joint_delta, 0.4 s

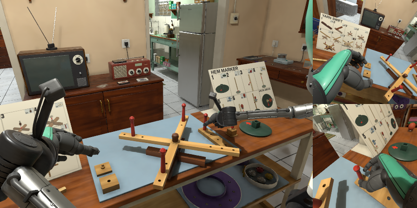R joints 1 29 -25 87 -32 -68 151, 468 -366 68, 72 -6 -70, -8 -100 1, 15, tips 15 26 124, 15 68 125, 6 44 74, -10 40 66, -22 39 59. L joints -1 22 20 108 69 -73 15, 443 263 284, 7 -79 -62, -100 -9 0, 48, tips 15 -15 124, 21 -78 125, 4 -78 125, -12 -79 122, -27 -81 109. Torso joints 429. Base. Camera 62 443 552, 61 -68 -40, -75 -66 -2

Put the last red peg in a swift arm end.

R524479492443480521517496t500503499i501496500m500500500r500500499l500499499 L500500500501500500500499t500500500i500500500m500500500r500500500 B500500500
